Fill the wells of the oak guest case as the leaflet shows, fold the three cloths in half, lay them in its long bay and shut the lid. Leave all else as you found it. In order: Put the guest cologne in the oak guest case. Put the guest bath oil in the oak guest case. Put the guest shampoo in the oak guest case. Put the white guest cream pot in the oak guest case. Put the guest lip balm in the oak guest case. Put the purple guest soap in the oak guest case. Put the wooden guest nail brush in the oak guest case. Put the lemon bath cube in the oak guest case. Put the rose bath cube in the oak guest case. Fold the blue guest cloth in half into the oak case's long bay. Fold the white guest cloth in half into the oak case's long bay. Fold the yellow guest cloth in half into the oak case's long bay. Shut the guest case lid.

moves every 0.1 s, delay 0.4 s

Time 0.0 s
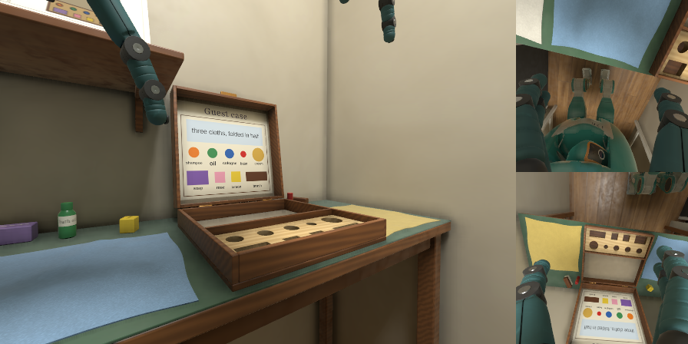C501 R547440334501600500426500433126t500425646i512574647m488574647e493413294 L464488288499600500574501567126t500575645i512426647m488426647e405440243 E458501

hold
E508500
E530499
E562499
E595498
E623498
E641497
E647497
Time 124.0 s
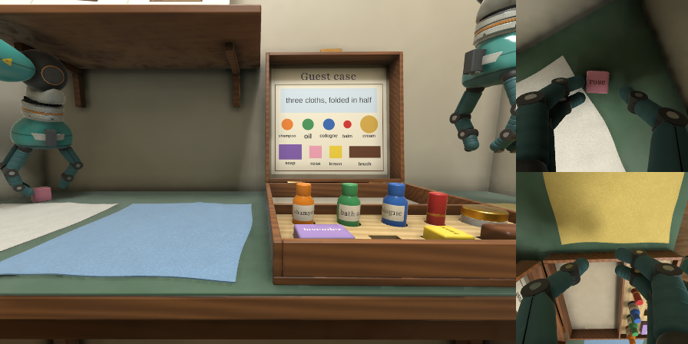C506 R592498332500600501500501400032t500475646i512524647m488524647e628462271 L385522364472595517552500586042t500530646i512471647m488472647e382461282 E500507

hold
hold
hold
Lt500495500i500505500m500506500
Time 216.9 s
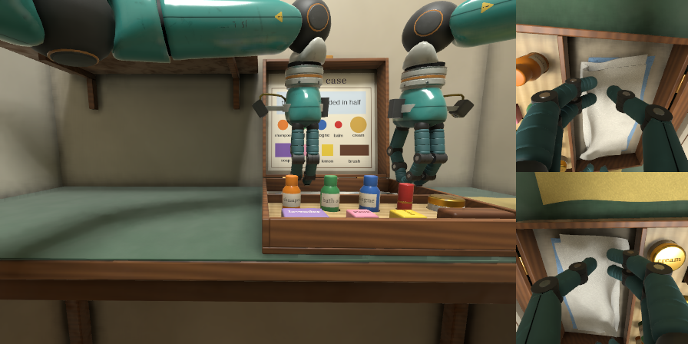C506 R570513344500599511499511401011t500485646i512514646m488514646e619459283 L521513345500598518501482598011t500515646i512486646m488486646e451466310 E500507

hold
L500500500500500500500
hold
R500500500
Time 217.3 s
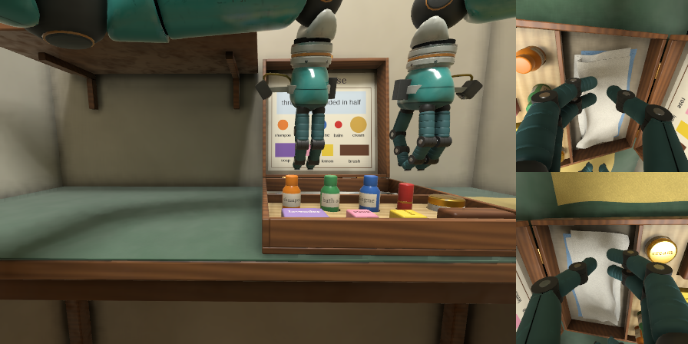C506 R570506344500598518499518402011t500485646i512514646m488514646e621456280 L522506345500595531501469595011t500515646i512486646m488486646e450461309 E500507

L499500500
R498500501 L498500501
R496500502 L496500501 B500499498
R494500503500499500500 L494500501500499500500 B500499495
R492500503 L492500501500498500500 B500498493
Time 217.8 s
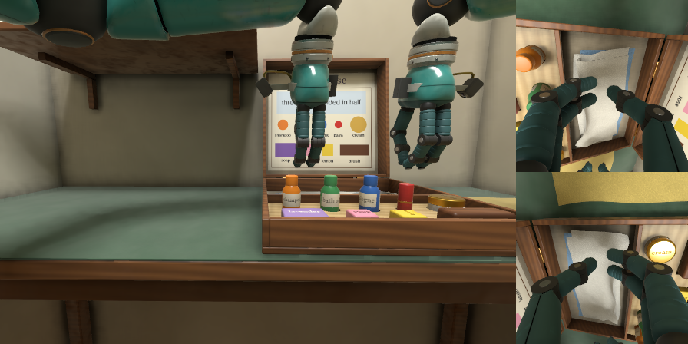C506 R570506344500598517499517402011t500485646i512514646m488514646e621456280 L522506345500595531501469595011t500515646i512486646m488486646e450461309 E500507

R489500504500498500500e494498506 L490500501500498500500 B500498492
R487500505500498500500 L487500501500498500500e488496500 B499497490
R485500505500498500500 L485500502500498500500e487497500 B499496488
R484499505501497500500 L483500502500497500500 B500496486
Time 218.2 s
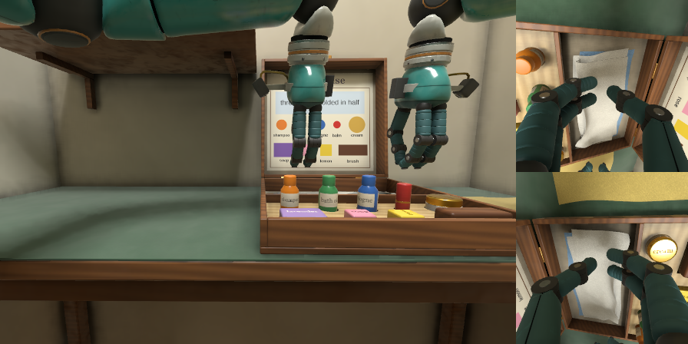C506 R568506345500598517500517402011t500485646i512514646m488514646e620457282 L520506345500595531500469595011t500515646i512486646m488486646e448461310 E500507

R481500507500497500500 L481501501500497500500 B500496485
R478500508500497500500 L479500502500497500500 B499496484
R477500507500496500500 L478500502500497500500 B499495482
R476500506500496500500 L476499500500496500500 B499494480
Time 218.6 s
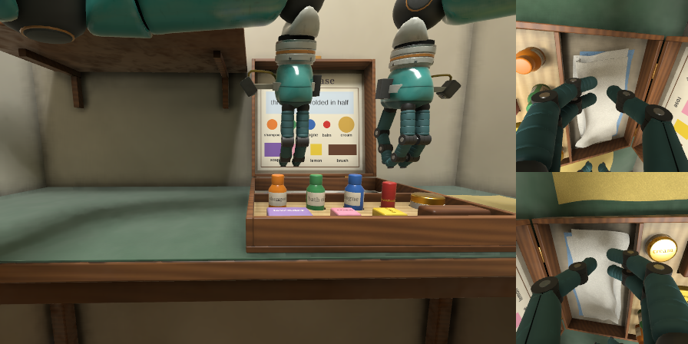C506 R562505347499598517503517402011t500485646i512514646m488514646e616456286 L514505346499595531497469595011t500515646i512486646m488486646e443460310 E500507

R475500508500496500500 L474500501500496500500 B500494480
R473500508500496500500 L473501501500496500500 B500494479
R470500507500496500500 L472500500500495500500 B499494478
R470500506501495500500 L472500499500495501500 B499494477
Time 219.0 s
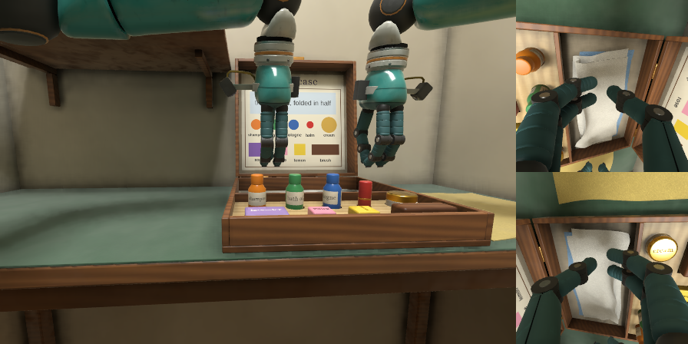C506 R552505350498598517508517402012t500485646i512514646m488514646e610457292 L505505347498595531492469595011t500515646i512486646m488486646e435461310 E500507

R470499506501495500500 L470500499500495501500 B499493476
R469500507500495500500 L470500499500495500500 B499493476
R468500506500495500500 L470500498500495500500 B499493476
R468500504500496500500 L470500497499496500500 B499493476
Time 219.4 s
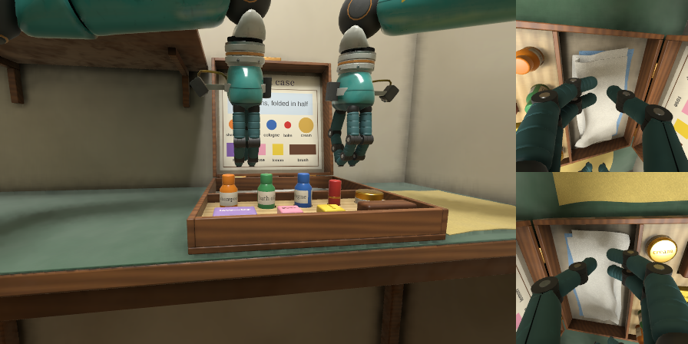C506 R542506353497599517513517402012t500485646i512514646m488514646e602457297 L494505347496595531486469594011t500515646i512486646m488486646e426461308 E500507

R469500504500496500500e474497509 L470500497499496500500 B499493476
R469500504500495500500 L470500496500495500500 B499493476
R468499503500495500500 L471500496500495500500 B499493477
R468500502500495500500 L471500495500495500500 B499493477
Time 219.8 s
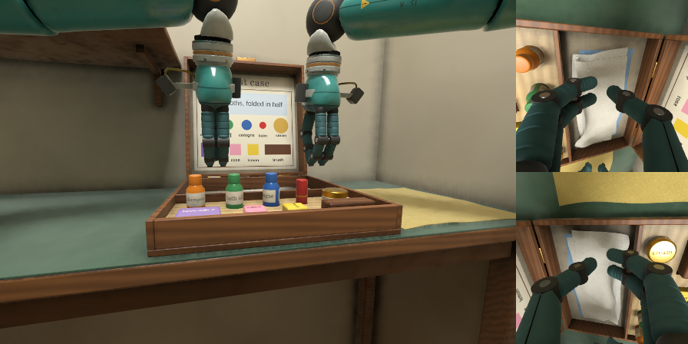C506 R526505356496598517522517404012t500485646i512514646m488514646e589458303 L480505346493595530479469593011t500515646i512486646m488486646e414461304 E500507

R470500502501495501500 L472500495500496500500 B499494477
R472500502501496501500 L474500495500496500500 B500494478
R472500501500496500500 L475500495500496500500e482494487 B500494479
R474500501500496500500 L476500495500496500500e483495487 B499494481
